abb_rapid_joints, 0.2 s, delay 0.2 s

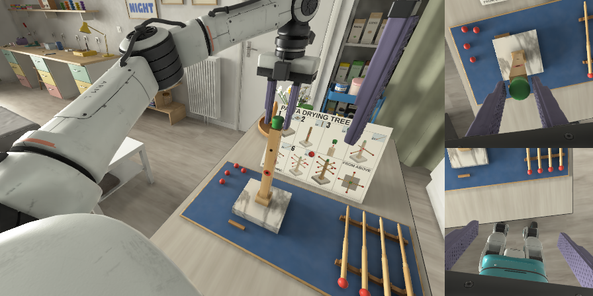R joints 122 3 -73 73 -62 115 -99, 372 22 509, 0 0 -100, 0 -100 0, 128. L joints 109 34 -93 58 99 -104 -145, 577 296 366, 1 0 -100, 19 -98 0, 42. Torso joints 399. Base. Head 45 36. Camera 132 62 624, 57 57 -59, 71 -71 0
T_ROB_R: MoveAbsJ [121.8,3.3,-72.7,72.8,-62.4,115.1,-99.3], vmax, fine, tool0;
T_ROB_R: g_MoveTo 128.0;
T_ROB_L: MoveAbsJ [108.7,34.3,-93.4,58.1,99.4,-103.8,-144.7], vmax, fine, tool0;
T_ROB_L: g_MoveTo 42.3;
Set_torso [399.4];
Set_base [0.0,0.0,0.0];
Set_head [45.1,35.9];

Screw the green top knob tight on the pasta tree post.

T_ROB_R: MoveAbsJ [121.7,3.3,-72.7,72.9,-62.4,115.0,-99.2], vmax, fine, tool0;
T_ROB_L: MoveAbsJ [109.6,34.1,-95.2,57.8,101.0,-103.3,-101.7], vmax, fine, tool0;
Set_base [-0.1,0.0,0.0];
Set_head [45.1,36.0];
